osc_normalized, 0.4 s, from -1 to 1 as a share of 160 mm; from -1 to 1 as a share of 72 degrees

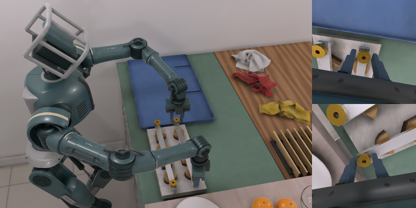R 595 -266 85, 1 0 -100, 7 100 0, 37. L 533 73 85, 0 0 -100, 99 10 0, 37. Base. Camera 422 -1062 1239, 1 73 -68, 100 -1 0

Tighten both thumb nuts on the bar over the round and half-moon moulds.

[0.000, 0.000, 0.000, 0.000, 0.000, 0.003, 0.71, 0.000, 0.000, 0.000, 0.000, 0.000, 0.003, 0.71, 0.000, 0.000, 0.000]
